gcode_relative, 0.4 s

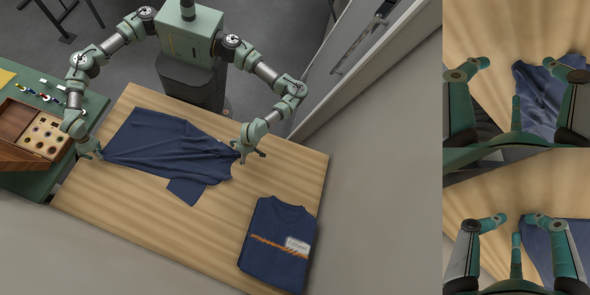R 712 -242 822, 26 2 -97, -69 71 -17, 37, tips 0 -27 147, 22 13 146, -23 13 147. L 435 439 872, 0 0 -100, 97 26 0, 99, tips 0 57 147, 50 -29 147, -50 -29 147. Base. Camera 774 414 1822, -32 -8 -94, -36 93 4

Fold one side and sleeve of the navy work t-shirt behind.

T1 G91 G1 X0.0 Y-0.5 Z1.2 A0.0 B0.0 C0.0 S61.1
T1 M100 (index) 5.8 4.2 0.1
T2 G91 G1 X0.0 Y0.0 Z0.0 A0.0 B0.0 C0.0 S99.7
